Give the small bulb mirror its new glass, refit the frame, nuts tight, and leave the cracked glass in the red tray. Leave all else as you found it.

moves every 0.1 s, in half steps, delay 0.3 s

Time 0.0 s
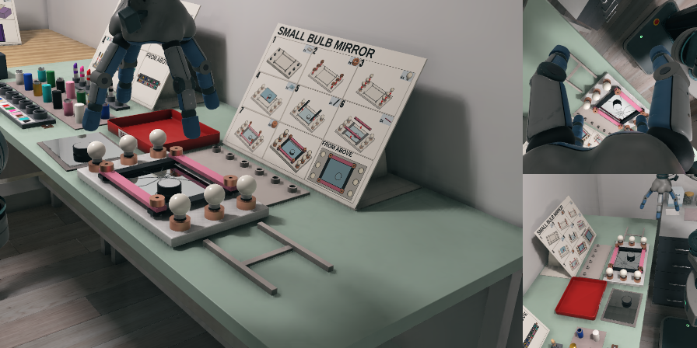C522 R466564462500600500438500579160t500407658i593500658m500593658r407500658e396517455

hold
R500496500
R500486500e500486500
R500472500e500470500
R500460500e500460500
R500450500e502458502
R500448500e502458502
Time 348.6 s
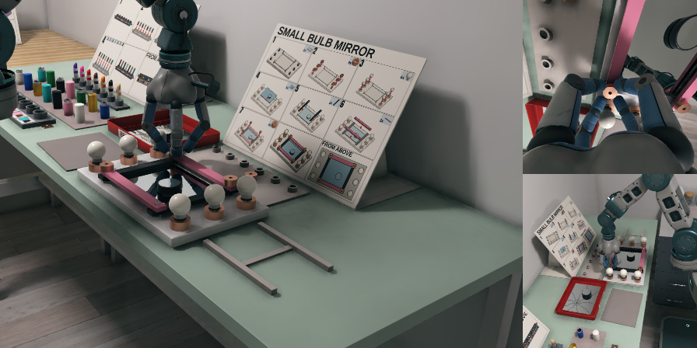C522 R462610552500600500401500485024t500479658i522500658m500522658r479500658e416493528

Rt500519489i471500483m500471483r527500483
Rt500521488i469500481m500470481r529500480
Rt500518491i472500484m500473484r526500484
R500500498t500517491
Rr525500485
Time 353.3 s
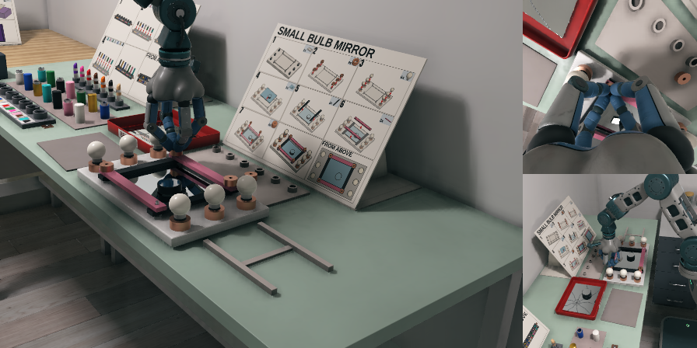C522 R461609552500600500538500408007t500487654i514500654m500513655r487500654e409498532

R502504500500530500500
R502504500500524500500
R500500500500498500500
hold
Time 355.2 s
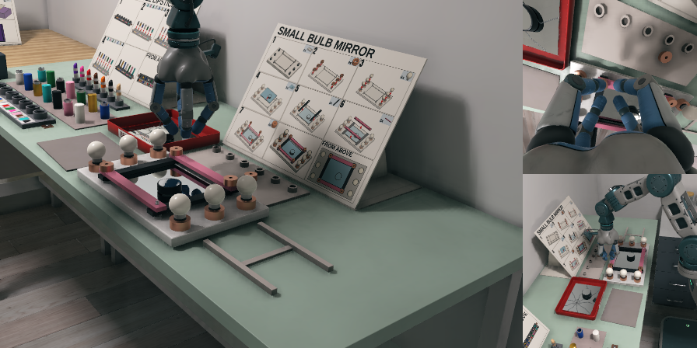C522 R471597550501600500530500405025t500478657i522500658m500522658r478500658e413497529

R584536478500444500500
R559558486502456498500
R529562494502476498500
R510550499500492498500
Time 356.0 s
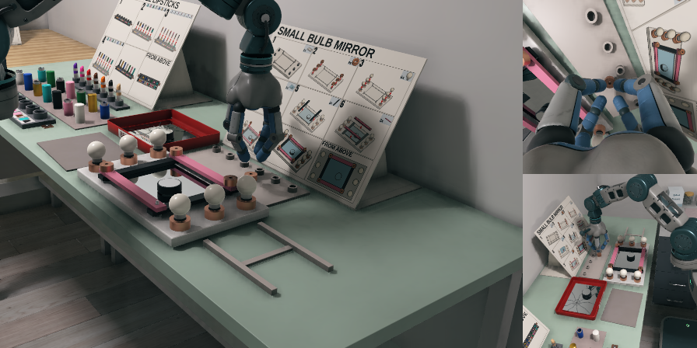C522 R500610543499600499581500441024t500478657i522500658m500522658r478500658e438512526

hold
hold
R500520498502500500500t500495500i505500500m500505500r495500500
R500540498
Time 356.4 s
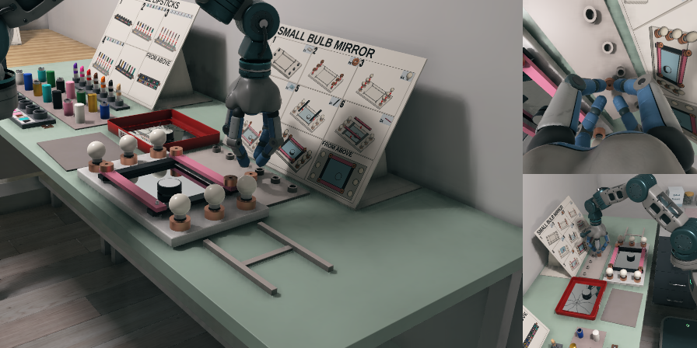C522 R499610543500600499581500441024t500478657i522500658m500522658r478500658e438512526

R500546498
R500536500
R497524496
Ri504500502
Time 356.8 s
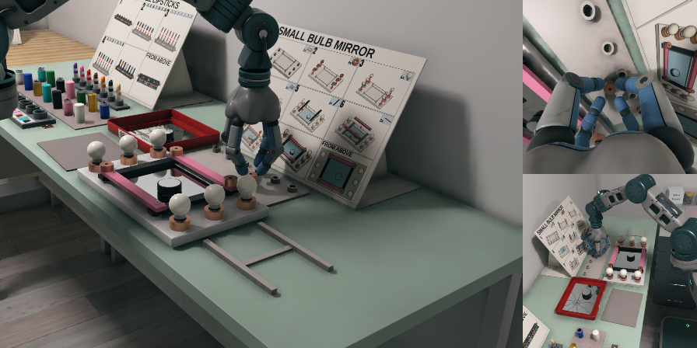C522 R500616543500600501581500441033t500474657i524500657m500526658r474500658e440514526

R495520495i506500503
Ri507500504
Rt500505500i503500504m500495500r506500500
Ri502500503
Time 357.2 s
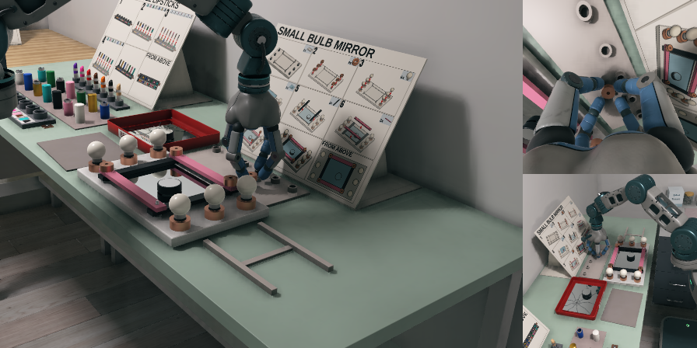C522 R500617543502600502581500441034t500474657i522500654m500527658r473500658e440514526

Rt500505500i502500503m500494500r506500500
Rt500505500i501500503m500494500r506500500
Rt500505500m500494500r506500500
Rt500505500m500494500r506500500
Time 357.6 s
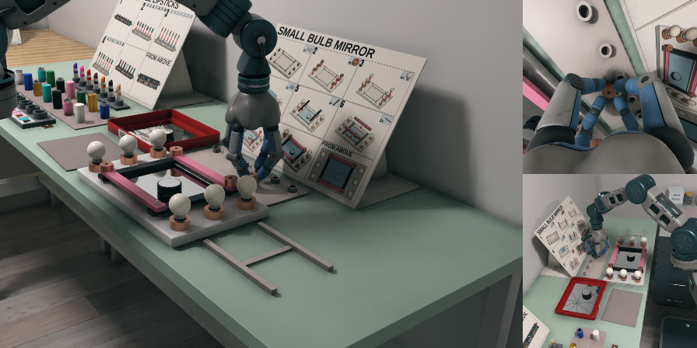C522 R500617543502600502581500441025t500478657i522500655m500522658r479500658e440514526

Rt500500499i501500503m500499500r501500500
Rt500499499i500500502m500500499r500500499
Ri503500502
Rt500505499i500500501m500492497r508500497
Rt500507498i497500499m500489496r512500496
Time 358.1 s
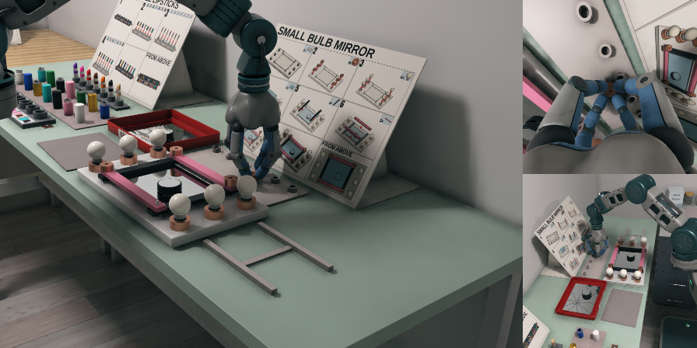C522 R500617543502600502581500441019t500481658i522500655m500519659r482500659e440514526

Rr511500496
R495520495
hold
R497514496
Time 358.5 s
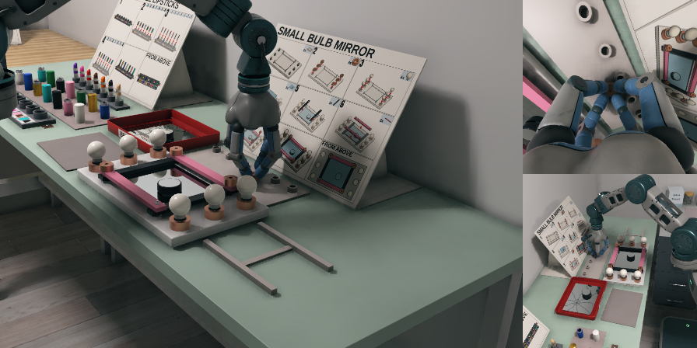C522 R500617543502600502581500441014t500483657i521500655m500516657r486500657e440514526

R495494497
R495468497
R498426498498496500500t500503499m500494497
R493398491500486500500t500503499i497500499m500494497r505500497e465460493
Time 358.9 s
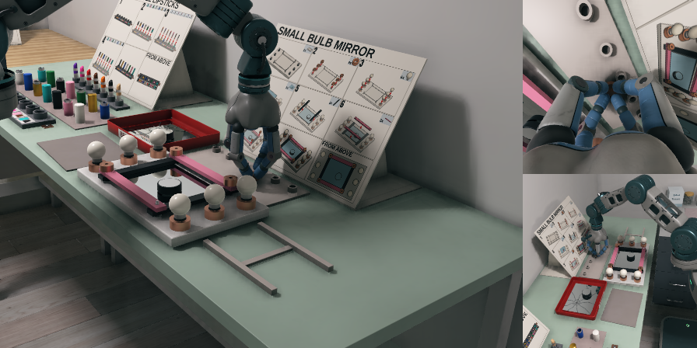C522 R500617543501600501581500441012t500484656i520500655m500515657r488500656e440514526

R500504500500500500500t500501502i502500503m500499502r500500502e502502500
Rt500501502i502500503m500499502
Rt500502501i501500503m500498501r501500502
Rt500505500i498500501m500494500r504500501
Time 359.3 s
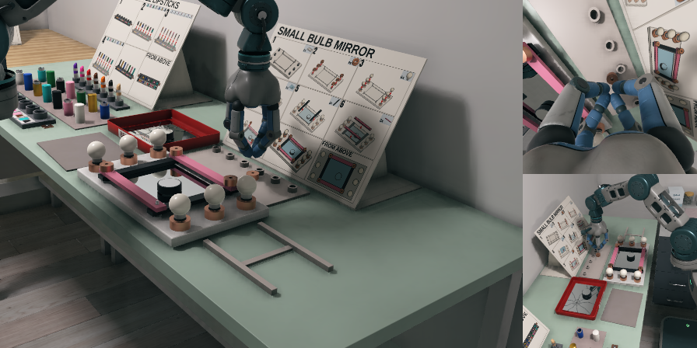C522 R499603542501600501583499444006t500487656i518500654m500512656r490500655e436509525

Rt500506500i496500501r505500500
Rt500502499i495500500m500498499r500500499
R500504500500476500500t500485498i508500500m500515498r484500498
R500502500500442500500t500483498i512500500m500517498r482500498
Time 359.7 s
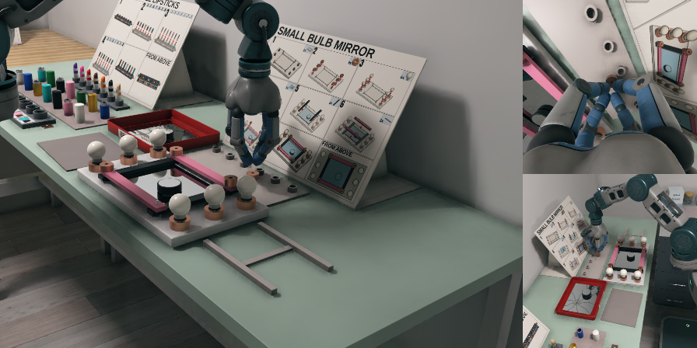C522 R499610542500600500581500442005t500488659i519500657m500512659r490500659e438511525

R500504500500422500500
R502504500500418500500r492500500
R500504500500418500500
R500504502500420500500
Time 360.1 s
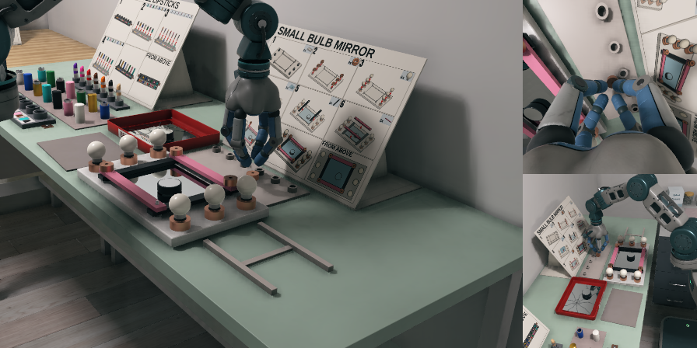C522 R499610543500600500594500466030t500475657i525500658m500524658r477500657e438510525

R502502502500444500500r499500500
R502500500500476500500
R500500500
hold
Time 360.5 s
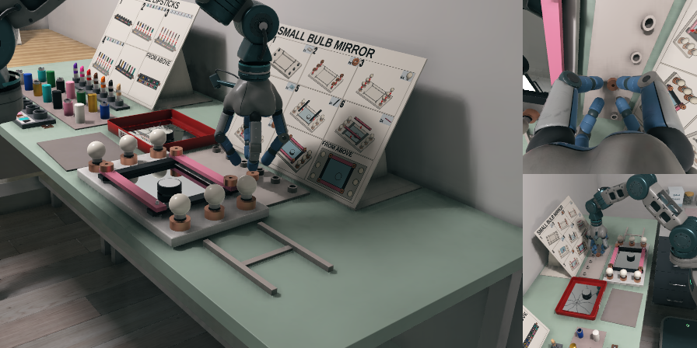C522 R499611543500600500597500524038t500472657i529500658m500529658r472500657e440510524

R500500502500500500500
R500514502498494500500
R502532502498488500500
R502538502500490500500
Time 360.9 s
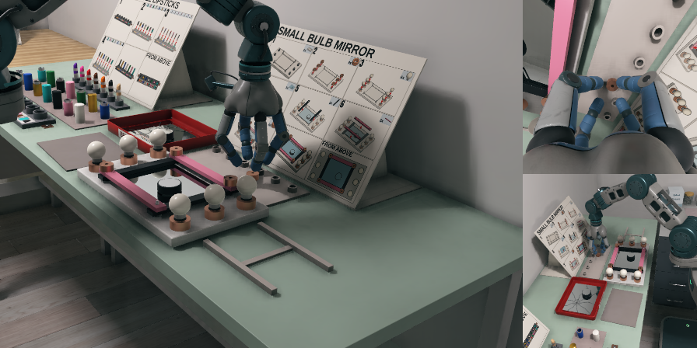C522 R500611543500600500596500529038t500472657i529500658m500529658r471500657e440510524

R500534500
R498522500
R500510500
Ri501500500
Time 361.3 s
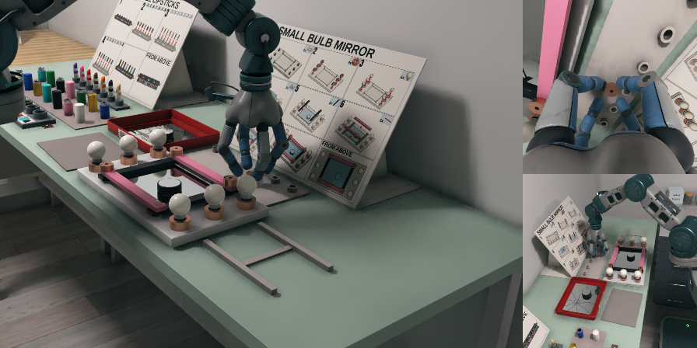C522 R500618543500600500594500535038t500472657i529500658m500529658r471500657e442513525

hold
Rt500501500i498500500m500498500r502500500
Rt500504500i496500500m500496500r504500500
hold
Rt500504500i496500500m500496500r504500500
Rt500504500i496500500m500496500r504500500
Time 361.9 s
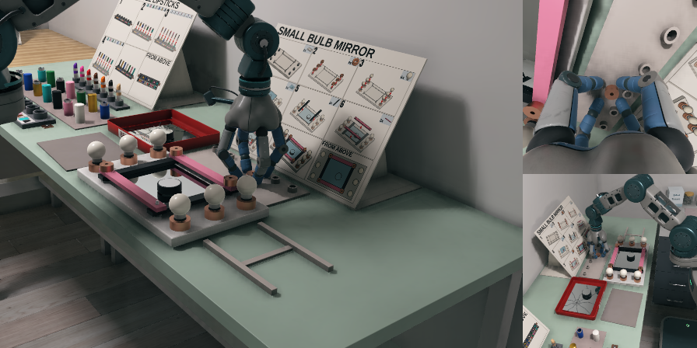C522 R500619543500600500594500535036t500473657i527500657m500527657r473500657e442514525

Rt500504500i496500500m500496500r504500500
Rt500504500i496500500m500496500r504500500
Rt500504500i496500500m500496500r504500500
Rt500504500i496500500m500496500r504500500
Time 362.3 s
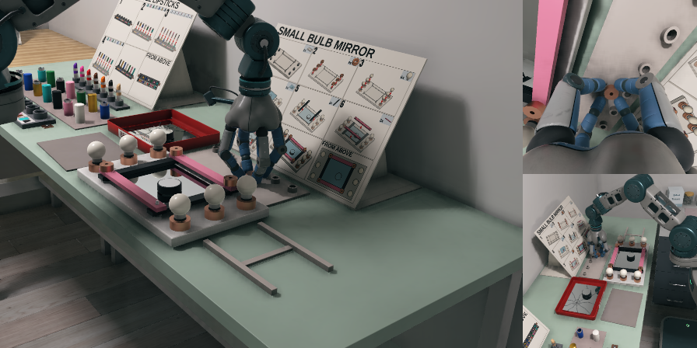C522 R500619543500600500594500535026t500478657i523500657m500523657r477500657e442514525

Rt500500499i499500499m500498499r501500499
Rt500503498i494500497m500494497r506500497
R498490500t500506497i490500495m500489495r510500495
R498464498t500507497i488500495m500488495r511500495
R500426498i489500495
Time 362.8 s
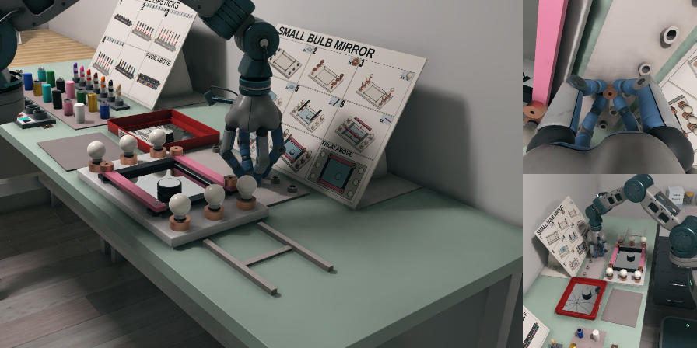C522 R500619543500600500594500535022t500480657i521500657m500521657r479500657e442514525

R497400494500496500500
R478408471500482500500
R451436438498464502500e441442472
R431466415498452502500
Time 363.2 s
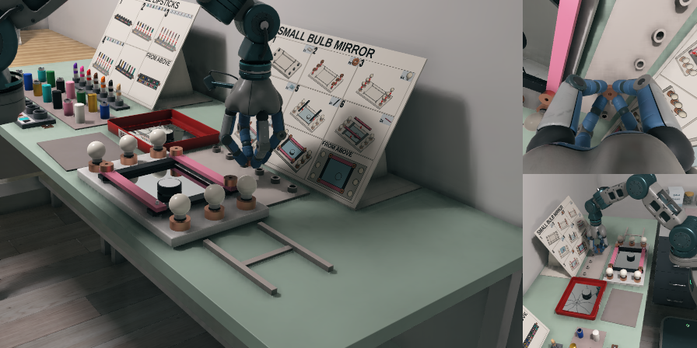C522 R500605543501600500593499536020t500481657i520500657m500520657r480500657e438507524

R424488408500450502500
R422500404500450502500
R421500402498450502500
R422500404498450500500
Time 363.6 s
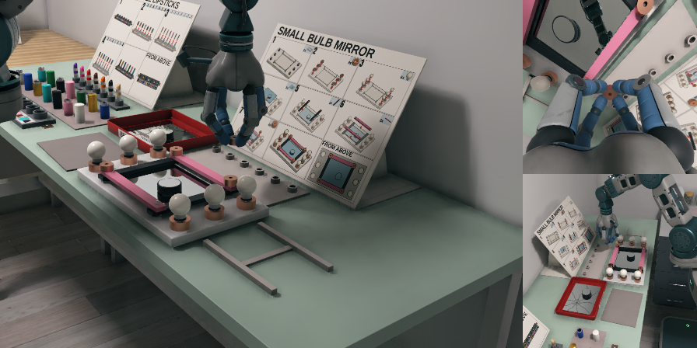C522 R487596527501600500578499563020t500481657i520500657m500520657r480500657e425495516

R424502404498450500500
R428510407498450502500
R434522419498450502500
R453536442498460502500
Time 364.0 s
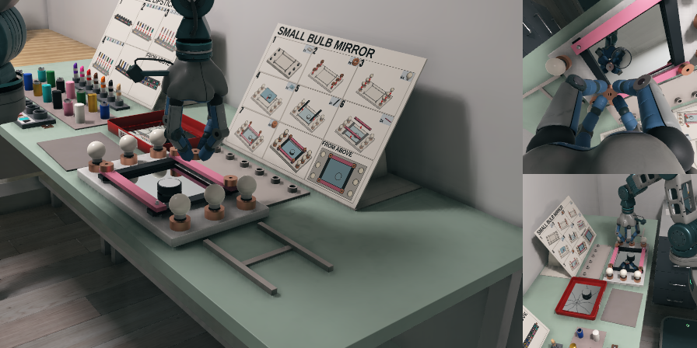C522 R471596506501600500549499587020t500481657i520500657m500520657r480500657e413487507

R476544471498474502500
R490536489498486502500
hold
hold
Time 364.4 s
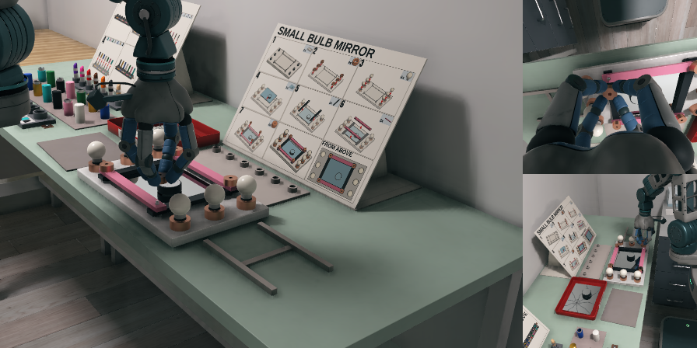C522 R461603493500600500522500598020t500481657i520500657m500520657r480500657e411486502

hold
R500510500
R500520500
R500522498
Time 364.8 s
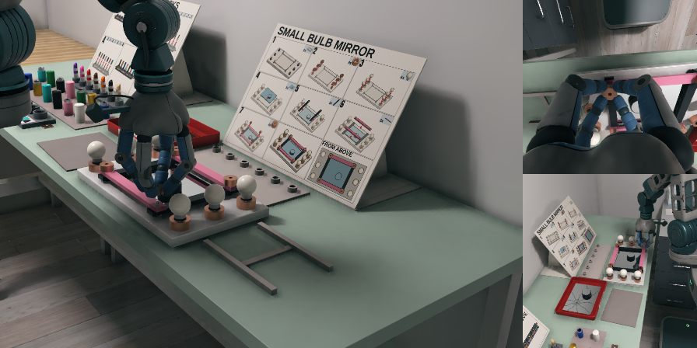C522 R461605493500600500520500598020t500481657i520500657m500520657r480500657e413487501

R500518500
R500510500
hold
hold
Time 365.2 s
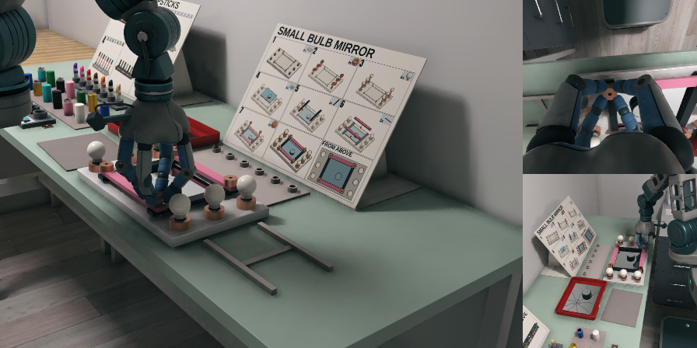C522 R461609492500600500520501598020t500481657i519500657m500520657r480500657e416488501

R500504500t500505498i493500497m500492496r508500496
Rt500502499i497500499m500497499r503500499
Rt500499500i501500500m500501500r499500500
R500500500t500497500i503500500m500503500r497500500
R500486500t500496500i504500500m500504500r496500500
R500474500
R500478500t500497500i503500500m500503500
Ri503500500r498500500
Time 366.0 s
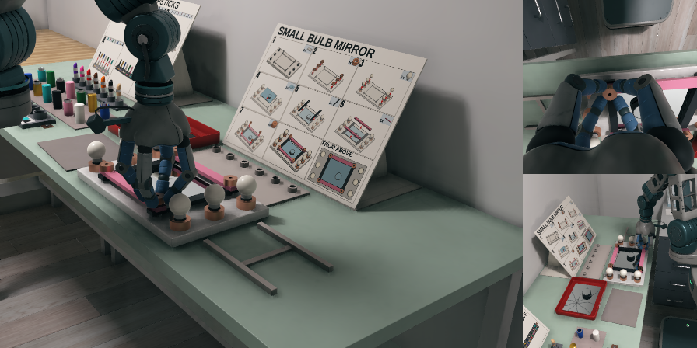C522 R461609492500600500520501598025t500478657i522500657m500522657r478500657e416488501

R500500500502500500500t500498500m500502500
Rt500498501i502500501
Rr499500501
R500500500500496500500t500504501i495500501m500495501r505500501
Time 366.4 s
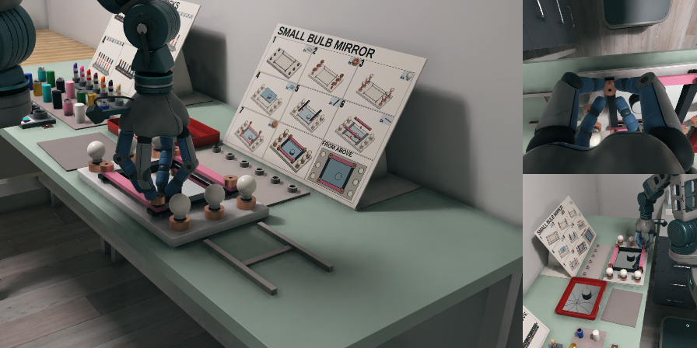C522 R461606492500600500520500598031t500475657i525500657m500525657r475500657e413487501

R500500500500472500500t500501500i498500500m500499500r501500500
R500500500500444500500t500502499i498500499m500498499r502500499
R500500500500432500500t500506500i494500500m500494500r506500500e498502502
R500500500500432500500t500505500i495500500m500496500r504500500
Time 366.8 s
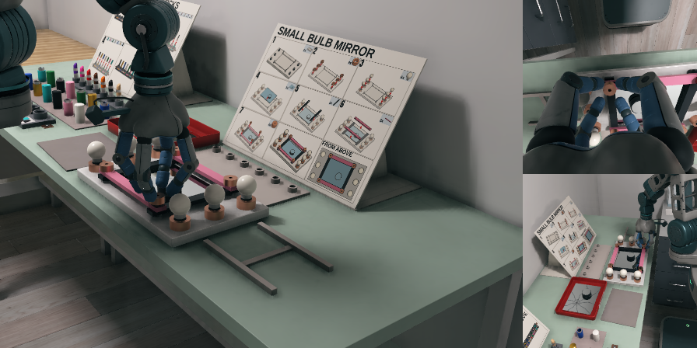C522 R461606492500600500516500599030t500475658i524500658m500524658r476500658e413487501

R500500502500432498500t500504500m500496500r504500500
R502500500500430498500i498500499
R500500498500430500500
R498500500500432500500t500503500i498500500m500497500r503500500
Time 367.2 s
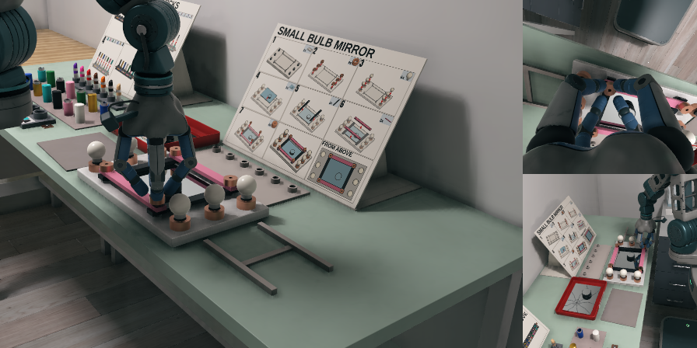C522 R461606493500600500468500595021t500480657i520500658m500520657r480500657e413487501

R500500500500432500500t500501500i499500500m500499500r501500500
R500500500500436500500i499500500
R500502500500460500500t500501500m500499500r501500500
R500506500500486500500
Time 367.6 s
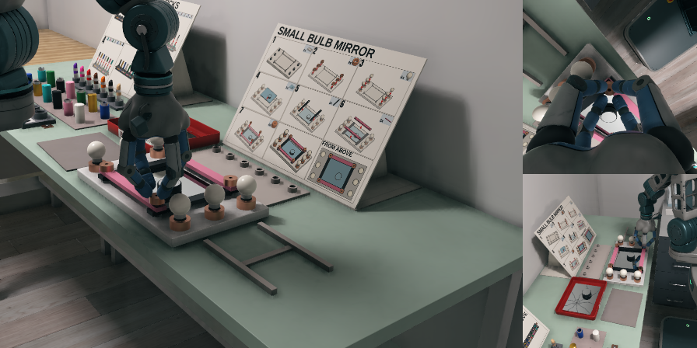C522 R461606492500600500425500566017t500482657i518500657m500518657r482500657e414486499

R500510500t500501500i499500500
R500514500500508500500m500499500r501500500
R500510500500548500500
R500508500500594500500
